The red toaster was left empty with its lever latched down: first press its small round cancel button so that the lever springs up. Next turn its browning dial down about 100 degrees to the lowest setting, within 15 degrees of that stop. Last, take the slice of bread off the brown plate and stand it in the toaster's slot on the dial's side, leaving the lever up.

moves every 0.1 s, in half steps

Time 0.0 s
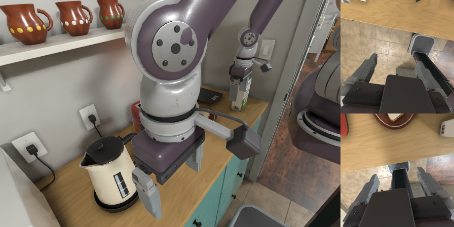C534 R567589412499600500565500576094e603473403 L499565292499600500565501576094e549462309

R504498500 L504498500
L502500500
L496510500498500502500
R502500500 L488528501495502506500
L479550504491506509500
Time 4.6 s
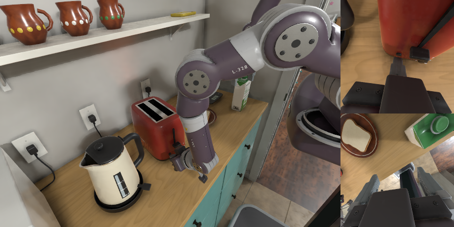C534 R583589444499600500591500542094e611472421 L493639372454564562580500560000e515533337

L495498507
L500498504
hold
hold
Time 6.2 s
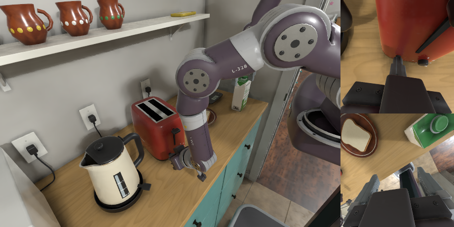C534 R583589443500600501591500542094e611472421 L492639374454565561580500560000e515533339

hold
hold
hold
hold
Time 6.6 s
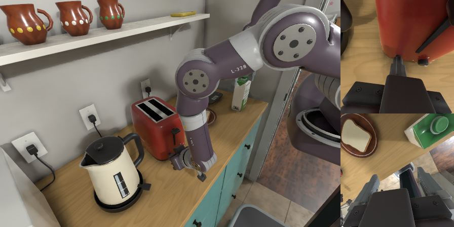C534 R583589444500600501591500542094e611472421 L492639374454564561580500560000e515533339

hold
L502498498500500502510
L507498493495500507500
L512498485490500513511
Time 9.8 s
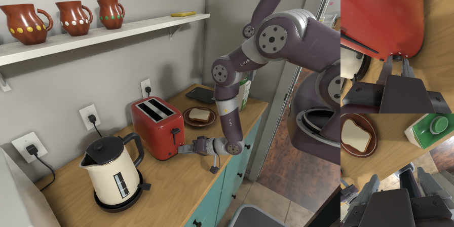C534 R583589444500600501591500542094e611472421 L503638382416544533554574540025e544546375

L502500498500500500496
hold
L504500500502502496496
L504502500507500489500
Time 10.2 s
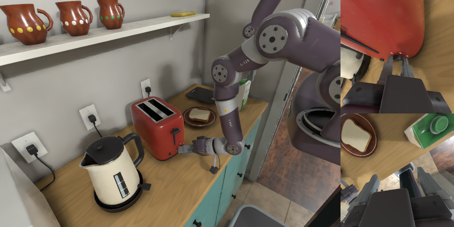C534 R583589444500600501591500542094e611472421 L503638382417544534556572542023e543546374

L504502500514500481500
L506502501519500476500
L506502501519500472500
L506502501520500470500
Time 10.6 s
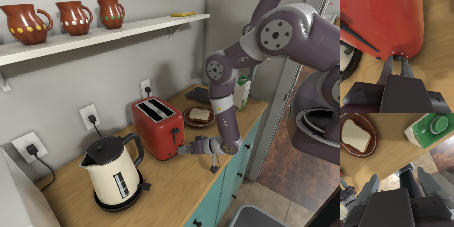C534 R583589444500600501591500542094e611472421 L503638382426554540567554551023e538541370

L506502501522502470500
L506502501522500470500
L506502501522500470500
L506502503521500472500
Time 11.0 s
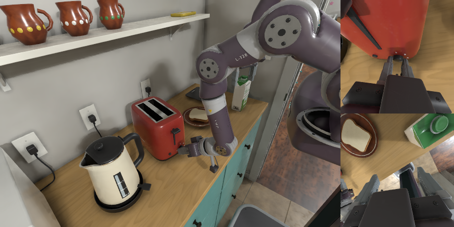C534 R583589444500600501591500542094e611472421 L504639383439561551577529557023e530536362

L506502503521500472500
L506502503520500470500
L508502503520500470500
L508502503521500472500
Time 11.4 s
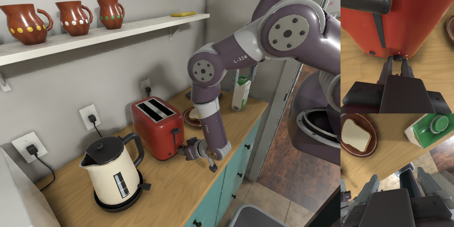C534 R583589443500600501591500542094e611472421 L504639383453564561580502560023e523534353

L507502505521500472500
L506502505520500470500
L506500505520502470500
L506500505522500470500
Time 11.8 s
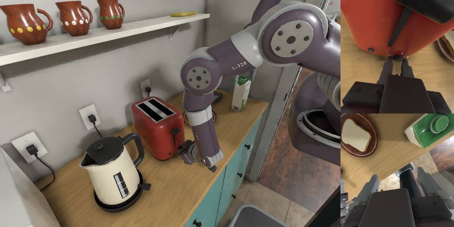C534 R583589443500600501591500542094e611472421 L505639383467562571578475558023e518534345

L506500505521500472500
L506500505521500472500
L506500505521500472500
L506500505521500472500
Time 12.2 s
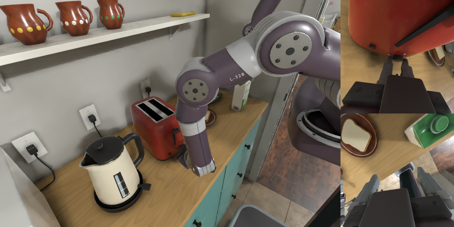C534 R583589443500600501591500542094e611472421 L506638384480555581570450551023e514538338

L506498505519500472500
L504498504519500472500
L504498504521500472500
L504498504522498470500
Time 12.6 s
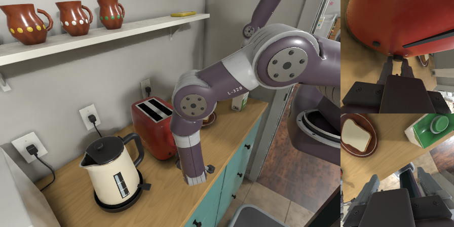C534 R583589443500600501591500542094e611472421 L506638384492545589557429541023e512543332

L504498504521498472500
L502498504517498478500
L502500504512500483500
hold
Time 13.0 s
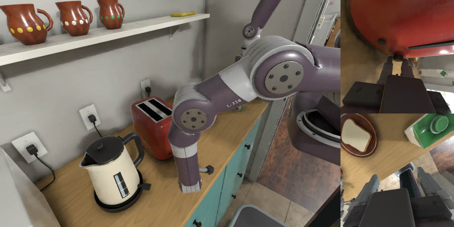C534 R583589444500600501591500542094e611472421 L507638384498535594545417533023e511549329

hold
hold
L502498500500500500500
hold
hold
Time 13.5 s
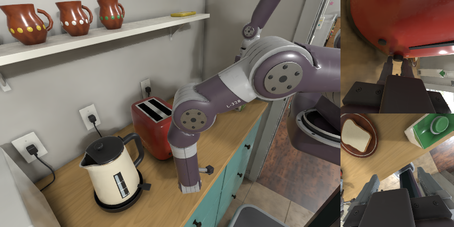C534 R583589444500600501591500542094e611472421 L507638384498535594545417532023e511549329

hold
L502498498
hold
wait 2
L502498498500500500515
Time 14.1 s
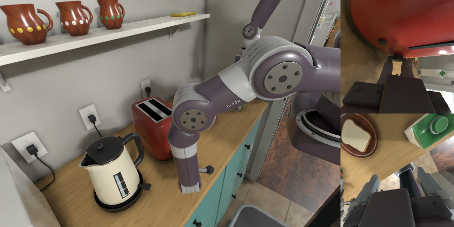C534 R583589444500600501591500542094e611472421 L507638384498535594545417532023e511549329

hold
hold
hold
L502498500500500500514
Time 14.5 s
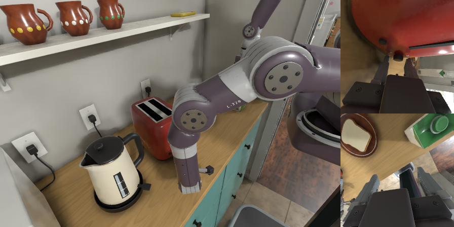C534 R583589444500600501591500542094e611472421 L507638384498535594545417532038e511549329

hold
L502506496498498502506
L512504487493498505500
L521502474489498511506
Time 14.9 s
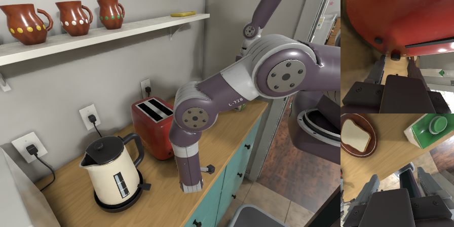C534 R583590444499600500591500542094e611473421 L507636384497535594547418533055e511548329

L536494468486502520500
L546484469482506530506
L548468485483512542500
L548460503484516551505
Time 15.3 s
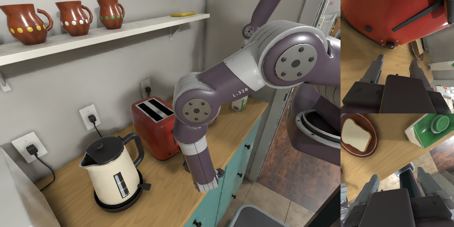C534 R583589443500600501591500542094e611472420 L515633379490542590565434538065e513540327

L547458511484518553500
L547460515486518555505
L542462519486518555500
L535464526486518553505
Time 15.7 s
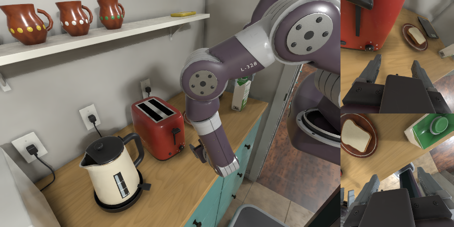C534 R583589444500600501591500542094e611472421 L525624382483547587590471533075e517531335

L526470541488518555500
L518476554488518555505
L513478562488518555500
L511480566488518555505
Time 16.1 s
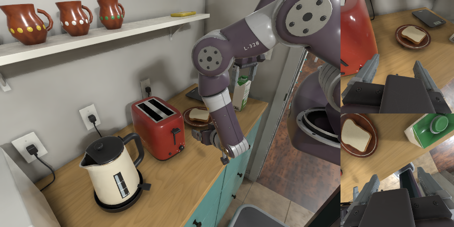C534 R583589444500600501591500542094e611472421 L529619393475547585597514521085e527526353

L511480566486516555500
L508478567488516555504
L509478565488516555500
L508480569486518555500
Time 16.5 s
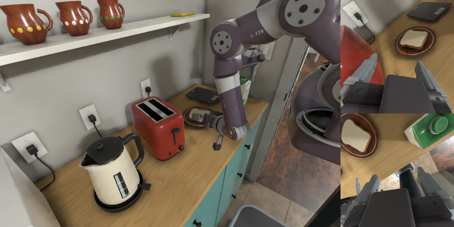C534 R583589444500600501591500542094e611472420 L530615409467543584584554506094e541522369

L507486577486516553500
L504492587488516555500
L503498595488516555500
L500502603486516553500
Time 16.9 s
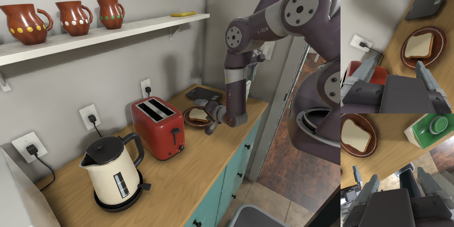C534 R583589444500600501591500542094e611472421 L531613428461536585555583490094e554524380

L500506607486518553500
L499508600486516551500
L496512586489512541500
L494518570493510529500
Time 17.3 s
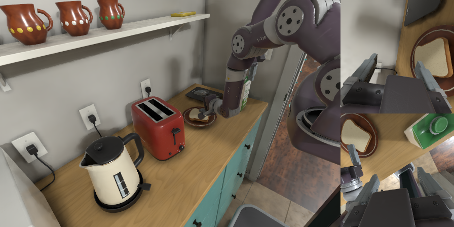C534 R583589444500600501591500542094e611472420 L531615450458529586520595478094e561531387

L488526549496506516500
L486530531
L490524517
L493514509
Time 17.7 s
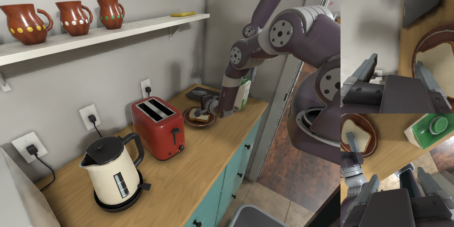C534 R583589444500600501591500542094e611472420 L529620459458527587512596476094e561539389

L496508502
L498500498500500500500
hold
hold
L500500498
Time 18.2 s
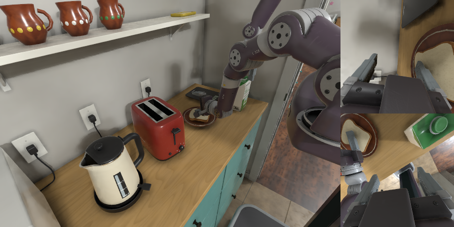C534 R583589444500600501591500542094e611472421 L529622460458527587512596475094e560541389

hold
L500502498
L500506498
L500508498
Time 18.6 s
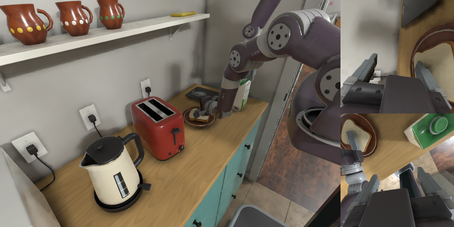C534 R583589444500600501591500542094e611472420 L528622460458527587512596475094e560542389

L500508496
L500508496
L502510496
L502510498
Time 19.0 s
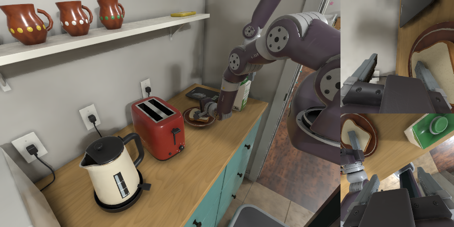C534 R583589444500600501591500542094e611472420 L528625460458527587512596475094e560544389

L500510498
L500496496
L500492496
hold
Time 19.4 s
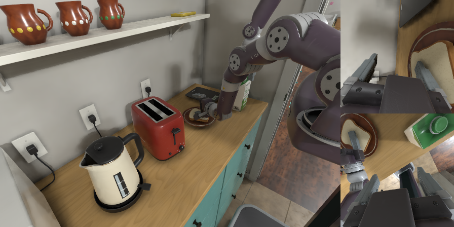C534 R583589444500600501591500542094e611472421 L528625460458527587512596475094e560544388

hold
hold
hold
L503500494
L505502489
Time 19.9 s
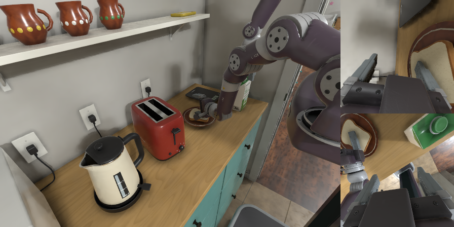C534 R583589444500600501591500542094e611472421 L529625459458527587512596475094e560544388

L511502477
L516500470
L518500464
L518500462
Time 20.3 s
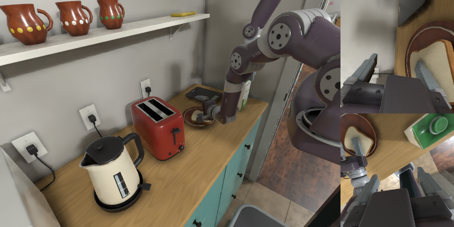C534 R583589444500600500591500542094e611472421 L531625454458527587512596476094e561543388

L518500462
L516500464
L514500467
L511496475
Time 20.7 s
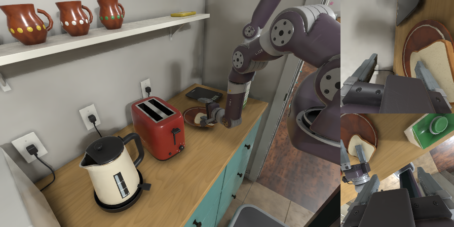C534 R583589444500600500591500542094e611472421 L535625446459527587512596475094e562542387

L508490481
L508484485
L515482472504500502500
L525484455507500505500
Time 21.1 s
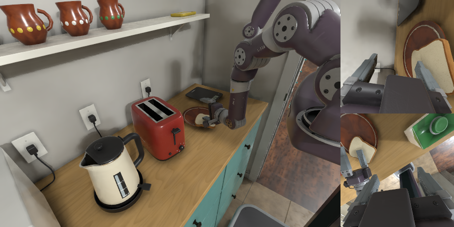C534 R583589444500600500591500542094e611472421 L538623441458526587511597477094e563539386

L536490436509500505500
L541496424511500505500
L541502424513500508500
L538508434513500508500
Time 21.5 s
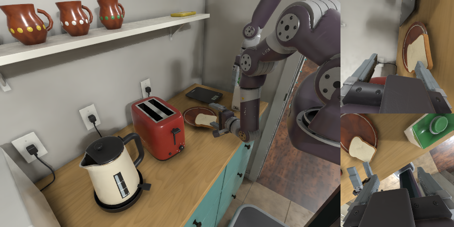C534 R583589444500600500591500542094e611472421 L545622428458519589508598483094e568544384

L525522457
L512534479
L503532492502500500500
L500522496
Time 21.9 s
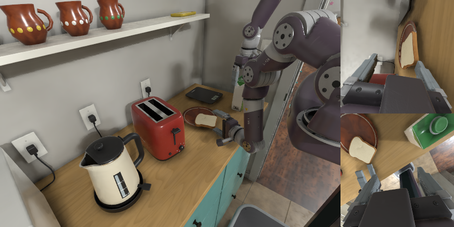C534 R583589444500600501591500542094e611472421 L548629422457514589506599487094e571553382

L502512496
hold
hold
L500498498
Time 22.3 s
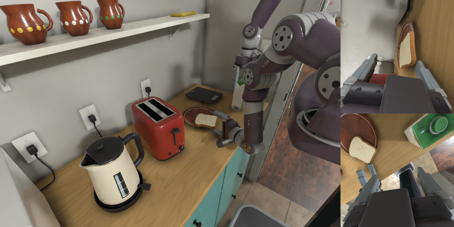C534 R583589444500600501591500542094e611472421 L549630422457514589506599487094e571555381

hold
L500502498
L500504498
L500506498
L500506496
